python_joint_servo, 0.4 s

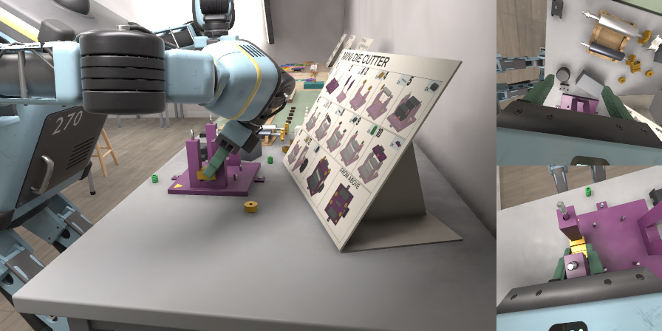R joints 123 18 -100 86 125 -95 67, 422 -56 54, -59 1 -81, 1 100 1, 27. L joints 133 61 -76 131 110 -104 -17, 369 255 186, 0 1 -100, 100 -1 0, 90. Torso joints 335. Base. Camera 631 -763 311, -18 93 -33, 98 17 -4
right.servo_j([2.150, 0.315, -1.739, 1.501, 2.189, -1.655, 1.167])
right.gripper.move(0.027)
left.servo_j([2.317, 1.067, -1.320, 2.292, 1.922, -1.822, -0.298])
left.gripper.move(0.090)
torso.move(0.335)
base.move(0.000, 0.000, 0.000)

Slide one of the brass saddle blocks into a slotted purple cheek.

right.servo_j([2.139, 0.314, -1.746, 1.498, 2.178, -1.644, 1.160])
right.gripper.move(0.015)
left.servo_j([2.315, 1.067, -1.321, 2.292, 1.921, -1.821, -0.299])
